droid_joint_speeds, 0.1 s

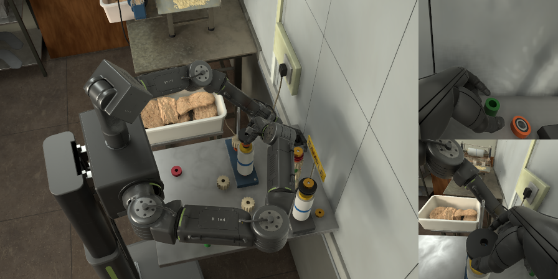R joints 91 32 -92 98 119 -49 6, 450 43 254, -46 26 -85, 49 87 0, 31, tips 13 10 105, 13 69 105, 5 38 53, -8 35 47, -18 35 43. L joints 77 21 -127 54 57 18 107, 661 52 39, 0 -81 -58, -100 0 0, 27, tips 13 -12 105, 12 -67 106, 5 -37 62, -8 -34 56, -18 -33 50. Torso joints 802. Base. Camera 91 -784 1476, 16 57 -81, 95 -32 -4

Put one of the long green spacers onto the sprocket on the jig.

[-0.13, -0.01, -0.04, -0.03, -0.07, 0.07, -0.07, 0.81, -0.010, 0.003, -0.009, 0.000, 0.000, 0.000, 0.000, 0.000, 0.000, 0.000, 0.000, 0.000, 0.000, 0.000, 0.000, 0.00, 0.00, 0.00, 0.00, 0.00, 0.00, 0.00, 0.67, 0.000, 0.000, 0.000, 0.000, 0.000, 0.000, 0.000, 0.000, 0.000, 0.000, 0.000, 0.000, 0.000, 0.000, 0.000, 0.000, 0.000, 0.000, 0.00]
